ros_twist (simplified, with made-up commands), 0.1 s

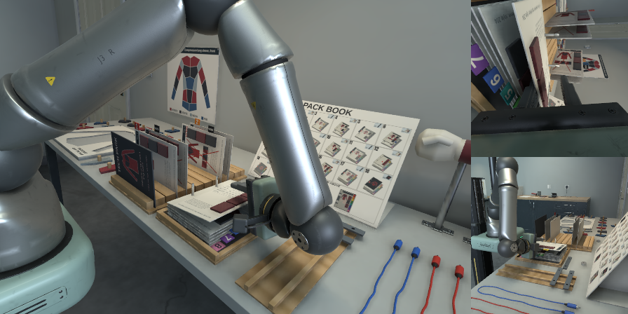R 412 -159 79, 26 94 -23, 0 24 97, 36. Camera 12 -493 349, 71 62 -33, 68 -73 8

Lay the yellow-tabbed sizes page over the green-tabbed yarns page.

twist: {linear: {x: 0.004, y: -0.073, z: 0.000}, angular: {x: 0.00, y: 0.00, z: 0.00}}
gripper: {position: 0.036}
